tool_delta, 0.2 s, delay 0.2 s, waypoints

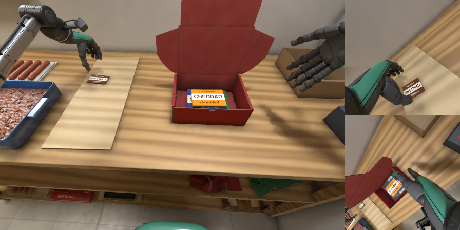R 264 184 343, -90 39 21, 43 86 28, 49, tips 69 88 87, 34 146 93, 6 157 97, -23 148 94, -49 123 83. L -323 340 566, 3 100 -1, -16 -1 -99, 73, tips 15 -3 124, 21 -90 126, 4 -91 125, -12 -92 122, -28 -93 108. Base. Head 3 43. Camera 1287, 0 77 64, 100 1 0

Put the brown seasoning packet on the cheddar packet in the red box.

R500499500499500500499t500500500i500500501m500500500r500500500l499500499 L499500536502499500501t500500500i500500500m500500500r500500500l500500500 B501501500 E499498
